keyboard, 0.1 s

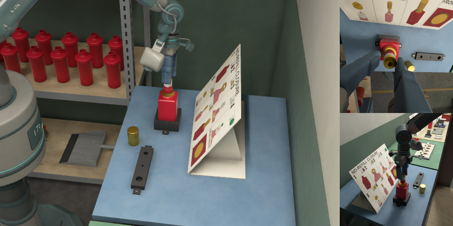R -9 946 1317, -4 99 -13, -31 -14 -94, 36. Base. Camera 1955, 0 64 77, 100 0 0

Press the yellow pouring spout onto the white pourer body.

> r1 z6
